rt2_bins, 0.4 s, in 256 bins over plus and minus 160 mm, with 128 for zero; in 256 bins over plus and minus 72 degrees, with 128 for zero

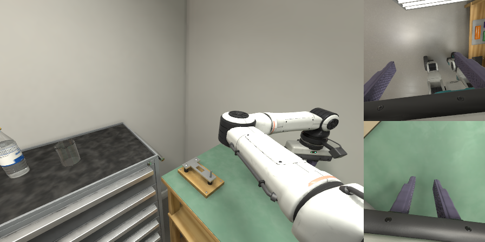R 194 -666 107, 1 0 -100, 72 69 1, 38. L 409 163 319, 0 0 -100, 0 -100 0, 128. Base. Head -40 25. Camera 141 -59 561, 70 -58 -42, -64 -77 0

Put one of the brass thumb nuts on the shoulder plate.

0 49 80 121 128 128 103 179 128 128 128 128 128 128 0 128 128 128 128 128
